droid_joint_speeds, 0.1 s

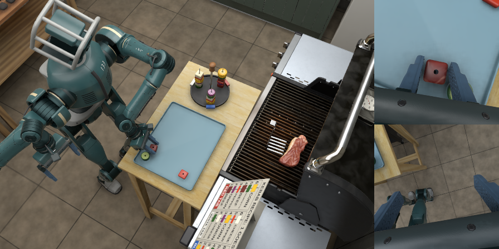R joints 156 82 -105 121 -66 114 -137, 303 -361 285, 29 -1 -96, 0 -100 1, 110. L joints 109 -4 -114 102 -106 81 127, 440 -39 30, 54 18 -82, 32 -95 0, 39. Torso joints 414. Base. Camera 943 -515 1453, -27 40 -87, 83 56 0

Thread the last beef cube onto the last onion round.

[0.00, 0.00, 0.00, 0.00, 0.00, 0.00, 0.00, 0.00, 0.00, 0.00, 0.00, 0.00, 0.00, 0.00, 0.00, 0.69, 0.000, 0.000, 0.000, 0.00]
